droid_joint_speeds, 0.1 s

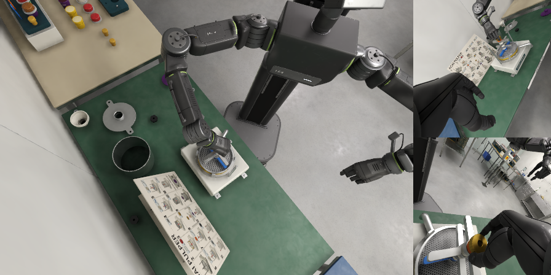R joints 102 55 -112 95 132 -64 -77, 478 -200 979, 0 -1 -100, -21 98 -1, 20, tips 12 15 105, 13 59 106, 5 37 62, -8 34 55, -18 33 50. L joints 83 71 -66 113 106 -72 -18, 463 239 1102, 0 0 -100, -50 87 0, 22, tips 12 -15 104, 12 -63 105, 5 -36 62, -8 -34 55, -18 -33 50. Torso joints 733. Base. Camera 789 -224 1844, -36 -4 -93, -29 95 7

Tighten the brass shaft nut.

[0.35, 0.43, -0.37, 0.78, -0.91, 1.18, 2.12, 0.96, 0.009, 0.099, -0.020, 0.015, -0.068, -0.028, 0.000, 0.000, 0.000, 0.000, 0.000, 0.000, -0.001, 0.000, -0.010, 0.00, -0.01, 0.00, 0.00, 0.00, 0.00, 0.00, 0.72, 0.000, 0.000, 0.000, 0.000, 0.000, 0.000, 0.000, 0.000, 0.000, 0.000, 0.000, 0.000, 0.000, 0.000, 0.000, 0.000, 0.000, 0.000, 0.00]
